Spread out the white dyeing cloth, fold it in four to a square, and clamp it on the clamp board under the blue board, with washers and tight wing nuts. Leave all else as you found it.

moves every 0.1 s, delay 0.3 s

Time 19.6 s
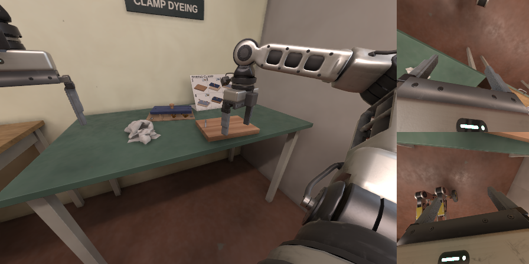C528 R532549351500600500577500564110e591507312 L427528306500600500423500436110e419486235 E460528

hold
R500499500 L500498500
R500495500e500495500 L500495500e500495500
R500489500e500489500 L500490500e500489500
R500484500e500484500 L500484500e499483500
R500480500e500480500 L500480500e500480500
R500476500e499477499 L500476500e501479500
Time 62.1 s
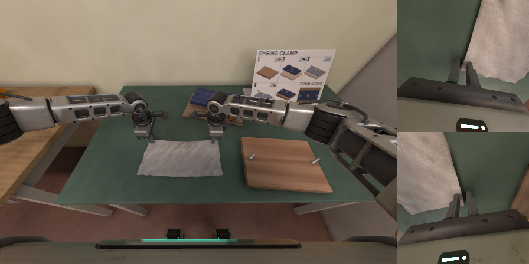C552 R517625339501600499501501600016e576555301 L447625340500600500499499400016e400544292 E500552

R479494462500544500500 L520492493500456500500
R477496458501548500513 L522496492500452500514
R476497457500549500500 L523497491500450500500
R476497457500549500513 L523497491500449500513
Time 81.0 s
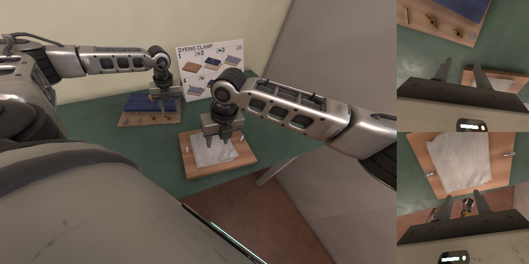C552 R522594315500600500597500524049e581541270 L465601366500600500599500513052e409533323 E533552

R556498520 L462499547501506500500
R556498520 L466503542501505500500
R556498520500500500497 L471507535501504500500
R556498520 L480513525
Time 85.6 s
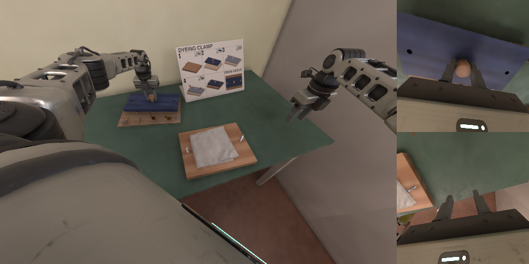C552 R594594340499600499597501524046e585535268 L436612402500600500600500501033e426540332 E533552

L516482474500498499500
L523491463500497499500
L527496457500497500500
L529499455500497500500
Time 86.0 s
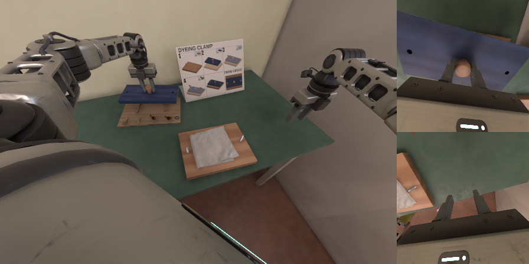C552 R594594340499600499597501524046e585535268 L438601397499600500600501502033e416534328 E533552

L530499456500497499500
L532499458499497499500
L534499460499497500500
L538499463499497500500e504498504
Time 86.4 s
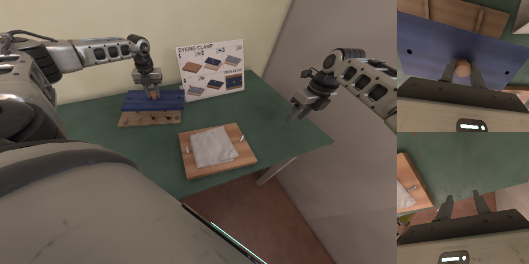C552 R594594340499600499597501524046e585535268 L450600379499600501600501507033e407532321 E533552

L541498466500497499500
L543498469500497499500
L544499470499497500500
L545499471500497500500
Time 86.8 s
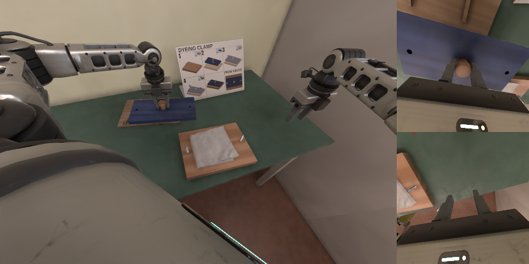C552 R594594340499600500597501524046e585535268 L465600362500600500599500512033e408532322 E533552

L544498471500497500500
L544498471500497500500e530504517
L544498471500497500500e535504517
L544498471500497500500e539503516
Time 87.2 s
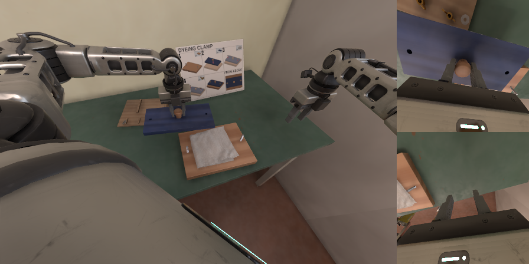C552 R594594340499600500597501524046e585535268 L486600348499600501599500517033e418534329 E533552

L544498471499497499500
L544499471499497499500
L541500473500497500500
L528504482
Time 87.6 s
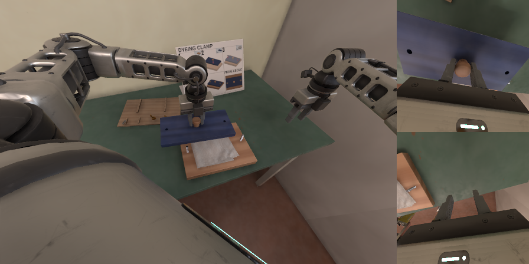C552 R594594340499600500597501524046e585535268 L503600337499600501598501521033e434536336 E533552

L513508492
L503507498
hold
hold
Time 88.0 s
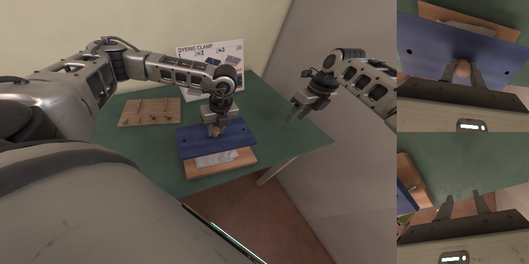C552 R594594340499600500597501524046e584535269 L517601328499600500597501525033e447539338 E533552

hold
hold
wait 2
L500499500
L500501501500499499500
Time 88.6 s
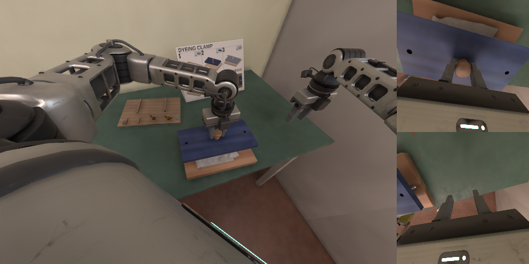C552 R594594340499600500597501524046e585535268 L518603327500600500597500525033e447540338 E533552

L500502501
L500503501
L500503500
L500504499
L500504500
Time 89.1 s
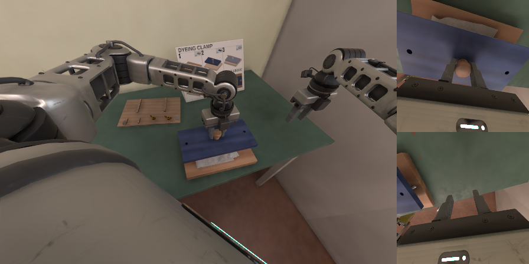C552 R594594340499600500597501524046e585535268 L518605328501600500597499525033e447540338 E533552

L500504500
L500503500
L500504500
L500504500
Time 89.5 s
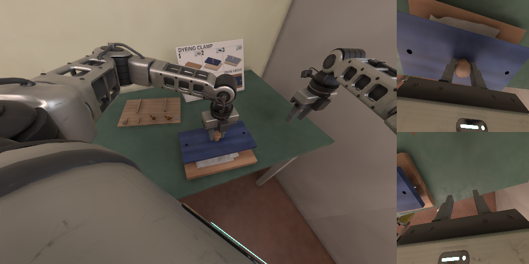C552 R594594340499600500597501524046e585535268 L518607328500600500597500525033e447541337 E533552

L500504500
L500503500
L500504500
L500504500
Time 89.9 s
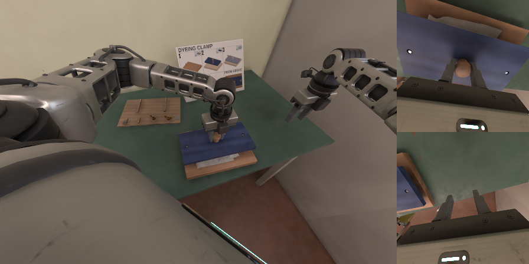C552 R594594340499600500597501524046e585535268 L518609328500600500597500525033e447543337 E533552

L500504500
L500504499
L500504499
L500504499
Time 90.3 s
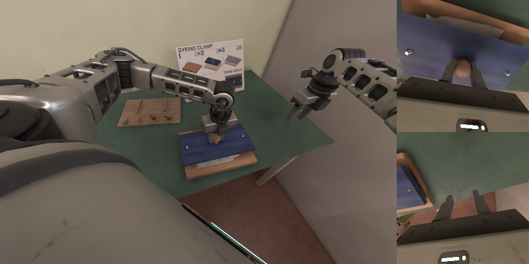C552 R594594340499600500597501524046e585535268 L518612328500600500597499525033e447544337 E533552

L500503500
L500503500
L500504500
L500505500
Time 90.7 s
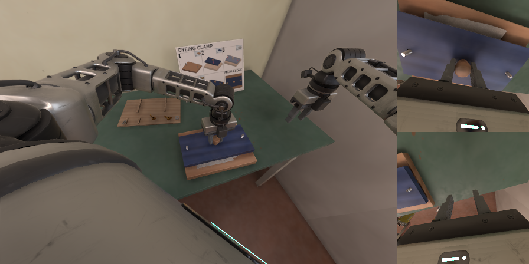C552 R594594340499600500597501524046e585535268 L518614328500600500597500525033e447545337 E533552

L500507500
L500499500500500500500
hold
hold
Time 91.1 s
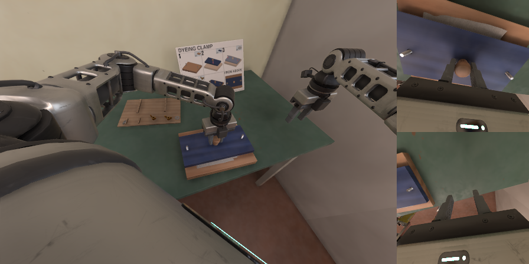C552 R594594340500600500597501524046e585536269 L518614328500600500597500525033e448545337 E533552

hold
hold
hold
hold
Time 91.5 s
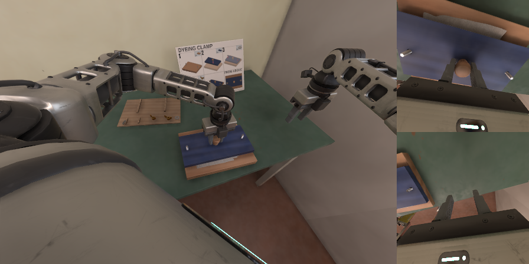C552 R594594340499600500597501524046e585535268 L518614328500600500597500525033e448545337 E533552

L500498500
hold
L500499500
hold
L500500500500500500514
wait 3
L500498500
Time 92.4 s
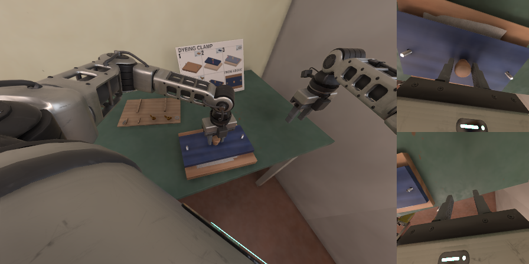C552 R594594340499600500597501524046e585535269 L518614328500600500597500525047e448545337 E533552

L499483500500500499500
L495469503500503499500
L484472515499517500500
L473484528499532500496
L465494536500541500500
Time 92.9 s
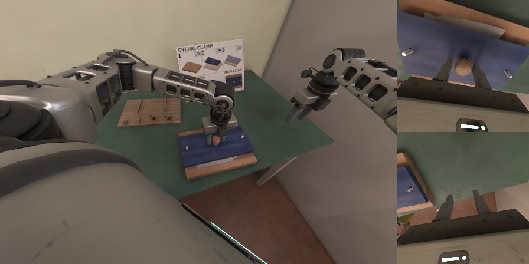C552 R594594340499600500597501524046e585535269 L517607328501600500597499524047e446542337 E533552

L461498539500544500495
L460500541500546500500
L461500541500547500500
L460500541500547500500
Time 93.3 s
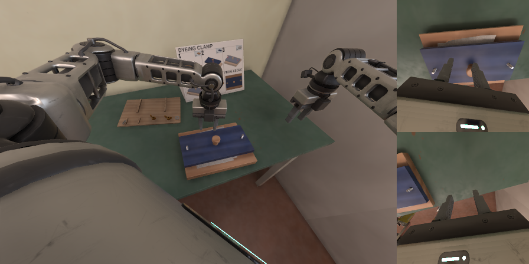C552 R594594340499600500597501524046e585535269 L505603340500600499597499477041e432537335 E533552

L460500541501546500496
L460500541501546500500e486493494
L461501540500547500500
L469507532500538500500
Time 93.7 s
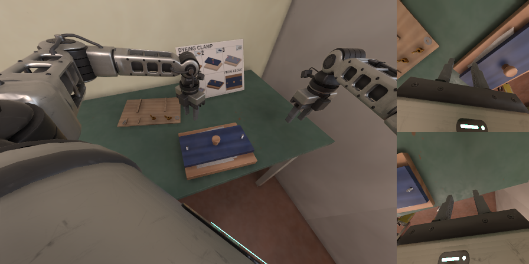C552 R594594340499600500597501524046e585535269 L486603360500600499554499416037e421535331 E533552

L480517520500524500500
L490526510501512500500
L496531504501505500500
L500533501
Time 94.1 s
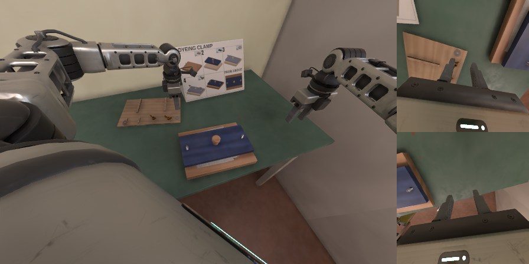C552 R594594340499600500597501524046e585535269 L473606374500600499504499400037e419534330 E533552

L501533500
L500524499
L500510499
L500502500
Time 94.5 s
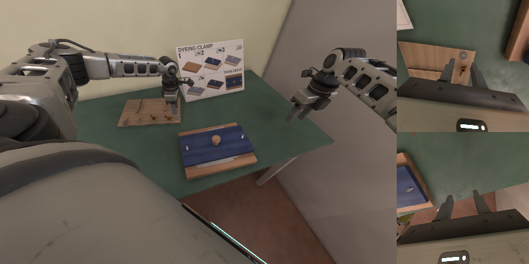C552 R594594340499600500597501524046e585535269 L472618375500600499499499400037e422539330 E533552

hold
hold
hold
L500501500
